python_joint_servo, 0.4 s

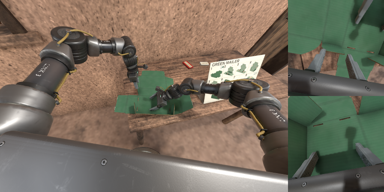R joints 72 21 -107 86 -30 9 -124, 500 7 18, -7 68 -73, 99 11 0, 95. L joints 93 15 -112 73 -64 15 -114, 598 130 103, -4 -16 -99, -99 -9 5, 51. Torso joints 723. Base. Head 8 55. Camera 119 9 648, 57 8 -82, 14 -99 0
right.servo_j([1.264, 0.369, -1.859, 1.503, -0.529, 0.162, -2.160])
right.gripper.move(0.095)
left.servo_j([1.620, 0.260, -1.955, 1.267, -1.110, 0.269, -1.997])
left.gripper.move(0.051)
torso.move(0.723)
base.move(0.000, 0.000, 0.000)
head.move(0.141, 0.959)

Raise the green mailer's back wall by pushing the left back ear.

right.servo_j([1.254, 0.353, -1.867, 1.479, -0.529, 0.164, -2.168])
left.servo_j([1.608, 0.069, -2.088, 0.981, -1.227, 0.435, -2.102])
left.gripper.move(0.100)
torso.move(0.722)
head.move(0.138, 0.958)
